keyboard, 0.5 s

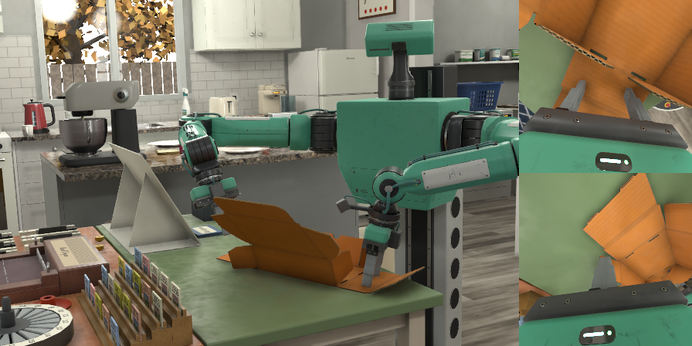R -95 375 1560, 29 92 -27, 92 -19 34, 0. L 230 441 1365, -19 98 8, 39 0 92, 68. Base. Camera 457, -1 15 99, 100 4 0

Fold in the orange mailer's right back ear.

R> a37 f3 s31 k18 q25 l6
